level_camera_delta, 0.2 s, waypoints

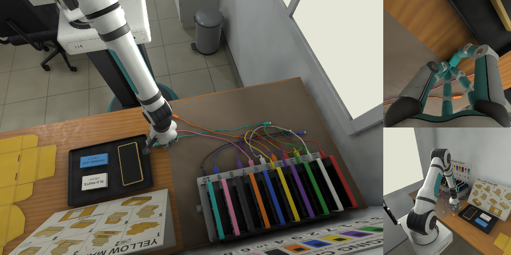R -119 762 264, -3 100 -2, -7 2 100, 6, tips 0 -8 147, 44 -13 146, 8 10 147, -7 10 148, -12 -3 148. Base. Camera 1599, -2 92 39, 100 2 0

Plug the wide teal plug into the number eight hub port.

R499506502502500498494t500501499i500499501m496495499r504493500l509502500 B500500499
